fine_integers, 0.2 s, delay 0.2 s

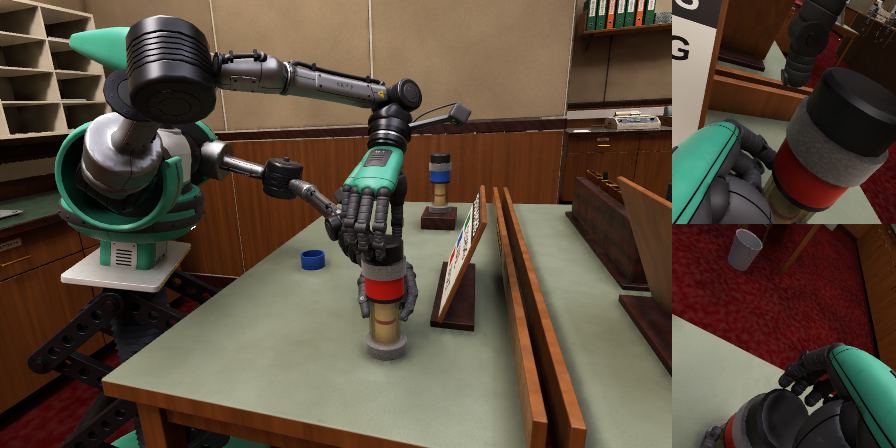R 501 -385 981, 2 -1 -100, -55 -84 0, 69, tips 16 6 125, 21 89 126, 4 90 126, -13 85 122, -27 86 110. L 497 -381 865, -31 -80 -51, -93 36 0, 27, tips 14 -18 124, 15 -75 125, 6 -45 63, -10 -43 56, -22 -42 51. Base. Camera 383 -944 1171, 8 96 -27, 99 -10 -6
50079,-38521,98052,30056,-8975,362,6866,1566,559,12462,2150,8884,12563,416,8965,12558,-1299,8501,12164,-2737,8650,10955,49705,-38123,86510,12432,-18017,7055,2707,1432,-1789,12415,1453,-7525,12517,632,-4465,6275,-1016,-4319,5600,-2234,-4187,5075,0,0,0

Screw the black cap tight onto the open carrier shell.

50139,-38349,98063,30907,5539,491,6559,1464,636,12462,2100,8701,12562,416,8781,12507,-1296,8713,12155,-2744,8830,10960,49709,-38162,86461,12441,-18022,7048,1237,1671,-5216,11404,1957,-4047,11435,630,-4467,6266,-1033,-4324,5629,-2203,-4188,5065,3,-5,-1
